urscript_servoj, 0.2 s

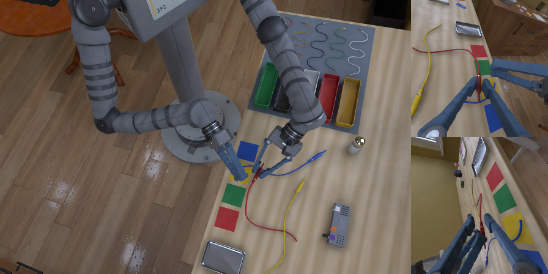R joints 27 30 -50 110 8 -82 -13, 635 -164 88, 90 -7 -44, -44 -15 -88, 24. L joints 53 -2 -34 48 94 -88 157, 661 -104 77, 3 -73 -68, -95 -23 21, 11. Camera 867 -335 1057, -39 15 -91, 60 79 -12
servoj([0.4637, 0.5249, -0.8785, 1.9247, 0.1379, -1.4334, -0.2314]) # right
rq_move(206) # right
servoj([0.9319, -0.0286, -0.5954, 0.8430, 1.6432, -1.5419, 2.7423]) # left
rq_move(232) # left

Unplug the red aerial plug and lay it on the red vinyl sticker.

servoj([0.4638, 0.5262, -0.8788, 1.9257, 0.1379, -1.4323, -0.2319]) # right
servoj([0.9550, -0.0436, -0.5855, 0.7918, 1.6942, -1.5932, 2.7172]) # left
rq_move(254) # left
